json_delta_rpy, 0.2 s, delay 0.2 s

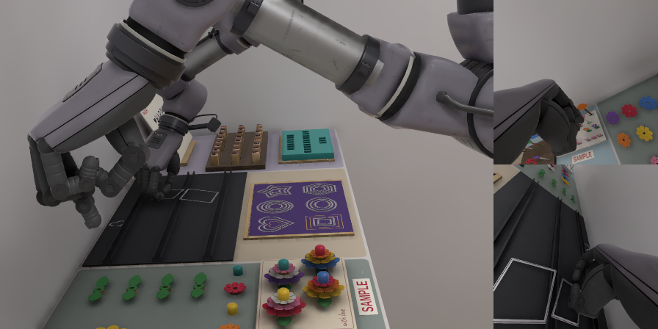R 358 -533 8, 9 -10 -99, 63 78 -2, 0, tips 16 36 108, 22 57 110, 5 43 75, -11 40 66, -27 37 59. L 394 282 283, 0 0 -100, -100 0 0, 0, tips 21 -44 80, 20 -47 125, 5 -44 74, -11 -40 66, -27 -37 59. Base. Camera 315 870 500, -9 -95 -30, -99 12 -7

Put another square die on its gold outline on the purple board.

{"right": {"position": {"x": 0.4, "y": 0.7, "z": -1.5}, "grip": 0.01}}
